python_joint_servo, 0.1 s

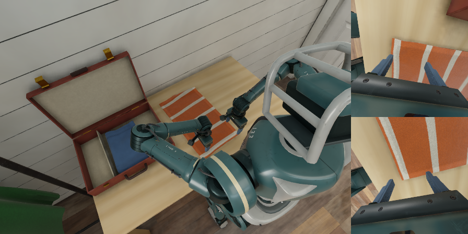R joints 85 34 -117 122 69 -67 4, 317 -109 75, 0 1 -100, 100 0 0, 84. L joints 89 30 -120 121 -109 65 6, 323 101 77, 1 0 -100, 100 0 1, 84. Torso joints 461. Base. Camera -14 360 1006, 51 -20 -84, -49 -87 -9
right.servo_j([1.488, 0.585, -2.046, 2.136, 1.206, -1.173, 0.070])
right.gripper.move(0.084)
left.servo_j([1.550, 0.522, -2.099, 2.110, -1.896, 1.130, 0.100])
left.gripper.move(0.084)
torso.move(0.461)
base.move(0.000, 0.000, 0.000)

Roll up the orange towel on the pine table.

right.servo_j([1.463, 0.562, -2.055, 2.099, 1.189, -1.156, 0.043])
right.gripper.move(0.081)
left.servo_j([1.528, 0.507, -2.118, 2.095, -1.927, 1.113, 0.133])
torso.move(0.463)
